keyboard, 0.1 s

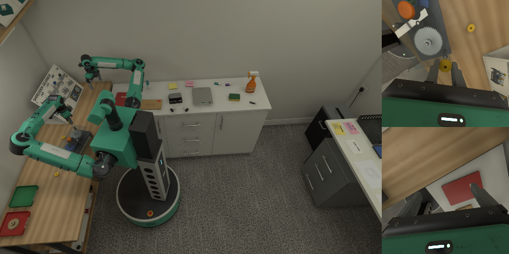R -751 1192 1362, -1 100 0, 28 0 96, 110. L -854 1225 1002, 0 100 0, -80 0 60, 26. Base. Camera 1406, 0 79 61, 100 0 0

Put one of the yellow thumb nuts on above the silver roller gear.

L> d1 f3 x26
